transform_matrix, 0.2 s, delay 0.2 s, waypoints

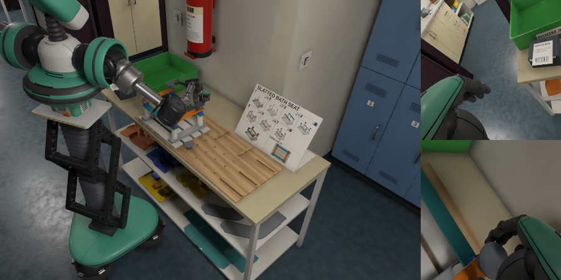R 438 -413 170, -2 -1 -100, 100 -4 -2, 47, tips 15 16 124, 24 77 125, 6 77 125, -10 40 66, -21 39 59. L 329 379 331, 0 0 -100, -100 -1 0, 96, tips 15 12 123, 21 -106 124, 4 -106 125, -13 -107 122, -28 -104 102. Base. Camera -978 -984 1220, 72 26 -65, 35 -94 2
right matrix: 0.039 0.999 -0.015 0.438 0.999 -0.039 -0.010 -0.413 -0.011 -0.015 -1.000 0.170; gripper: 0.047; thumb: 0.015 0.016 0.124; index: 0.024 0.077 0.125; middle: 0.006 0.077 0.125; ring: -0.010 0.040 0.066; little: -0.021 0.039 0.059
left matrix: 0.008 -1.000 -0.005 0.329 -1.000 -0.008 -0.003 0.379 0.003 0.005 -1.000 0.331; gripper: 0.096; thumb: 0.015 0.012 0.123; index: 0.021 -0.106 0.124; middle: 0.004 -0.106 0.125; ring: -0.013 -0.107 0.122; little: -0.028 -0.104 0.102
base: 0.000 0.000 0.000

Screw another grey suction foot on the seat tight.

right matrix: -0.592 0.806 -0.008 0.438 0.806 0.592 -0.004 -0.415 0.001 -0.008 -1.000 0.170; thumb: 0.015 0.015 0.124
left matrix: 0.001 -1.000 0.000 0.329 -1.000 -0.001 0.000 0.378 0.000 0.000 -1.000 0.331
base: 0.000 0.000 -0.001
